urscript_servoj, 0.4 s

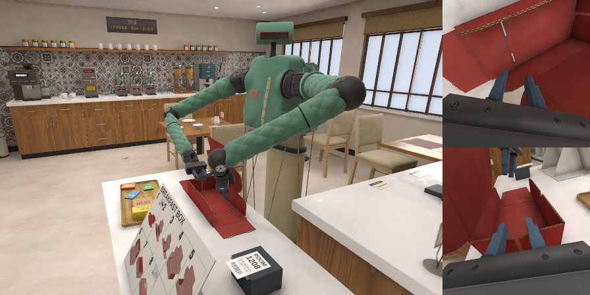R joints 54 46 -95 114 -124 -2 -3, 609 34 933, 26 93 -25, 96 -27 1, 35. L joints 96 51 -124 100 -60 69 -13, 672 295 970, -41 -26 -87, -63 -61 48, 33. Torso joints 836. Base. Camera 1375 1091 1499, -62 -73 -29, -76 65 0
servoj([0.9438, 0.8076, -1.6531, 1.9935, -2.1679, -0.0370, -0.0559]) # right
rq_move(173) # right
servoj([1.6772, 0.8968, -2.1680, 1.7453, -1.0537, 1.1965, -0.2258]) # left
rq_move(180) # left
set_torso([0.836])
set_base([0.000, 0.000, 0.0000])

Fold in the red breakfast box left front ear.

servoj([0.9535, 0.7970, -1.6785, 1.9809, -2.1618, -0.0362, -0.0463]) # right
rq_move(170) # right
servoj([1.7181, 0.8471, -2.1875, 1.7543, -0.9518, 1.2763, 0.0646]) # left
rq_move(217) # left
set_torso([0.835])
